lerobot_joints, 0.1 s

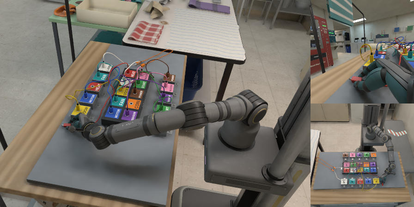R joints -40 75 -38 54 -44 43 163, 722 86 31, 79 -5 -61, 9 -98 19, 4, tips 14 27 105, 13 51 106, 6 37 62. Torso joints 524. Base. Camera 343 777 780, 6 -77 -63, -99 -15 9
{"j1.pos": -39.6, "j2.pos": 74.9, "j3.pos": -38.5, "j4.pos": 54.3, "j5.pos": -44.1, "j6.pos": 43.2, "j7.pos": 163.4, "grip.pos": 5, "thumb_x.pos": 13.7, "thumb_y.pos": 27.4, "thumb_z.pos": 105.1, "index_x.pos": 12.9, "index_y.pos": 51.0, "index_z.pos": 106.2, "middle_x.pos": 5.6, "middle_y.pos": 36.8, "middle_z.pos": 62.4, "t1.pos": 523.5, "forward.pos": 0.0, "left.pos": 0.0, "turn_left.pos": 0.0}

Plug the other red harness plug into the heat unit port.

{"j1.pos": -39.5, "j2.pos": 75.0, "j3.pos": -38.4, "j4.pos": 54.2, "j5.pos": -44.0, "j6.pos": 43.2, "j7.pos": 163.4, "grip.pos": 0, "thumb_x.pos": 13.7, "thumb_y.pos": 36.4, "thumb_z.pos": 102.1, "index_x.pos": 14.9, "index_y.pos": 40.0, "index_z.pos": 102.2, "middle_x.pos": 5.0, "middle_y.pos": 36.8, "middle_z.pos": 62.2, "t1.pos": 523.5, "forward.pos": 0.0, "left.pos": 0.1, "turn_left.pos": 0.0}
